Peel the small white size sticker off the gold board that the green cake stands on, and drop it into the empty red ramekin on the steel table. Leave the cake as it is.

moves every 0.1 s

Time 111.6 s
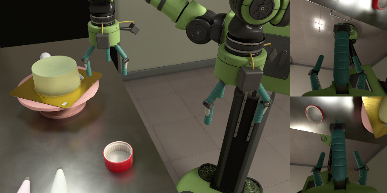C535 R470604424500600500410500544102e483553493 L542593360500600500410500544102e610548368

R500500500500500500488
R497501501500503500500
R491502502500508500476
R482505505500513500500
R472509507500517500488
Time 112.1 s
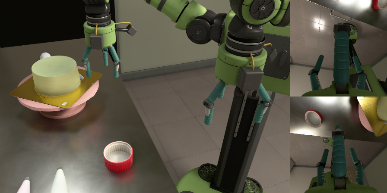C535 R466605425500600500416500554075e483554493 L542592360500600500410500544102e610548368

R465513509500519500500
R463515509500521501486
R464516510500521501500
R465517510500521501486
R466519509500520501500
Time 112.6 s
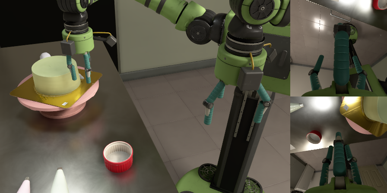C535 R451611429499600500435500576043e481557493 L542593360500600500410500544102e610548368

R466521508500520501486
R467522508500520501500
R468524508500521501500
R470526508500521501500
R473528508500521500500
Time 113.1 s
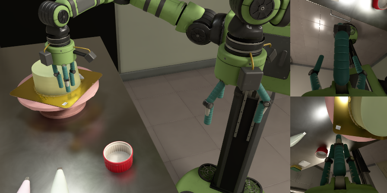C535 R436622433499600500464499593029e478561489 L542593360500600500410500544102e610548368

R477526506500520501500
R483523504500520501500
R490517502500517501500
R495510501500511500500
R498505500500506500500
